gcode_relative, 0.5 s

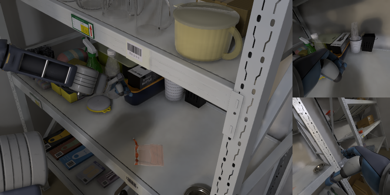R 334 -473 100, 92 34 -18, 36 -93 11, 81, tips 13 -10 103, 18 89 104, 3 90 105, -11 90 102. L 703 -56 157, 48 -41 -78, -69 -73 -4, 0, tips 18 -37 68, 15 -40 105, 5 -36 63, -8 -34 56. Camera 131 -701 779, 57 57 -59, 71 -70 2

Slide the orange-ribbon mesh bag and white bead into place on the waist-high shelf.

T2 G91 G1 X-14.9 Y-42.3 Z-41.2 A20.3 B4.1 C7.0 S0.0
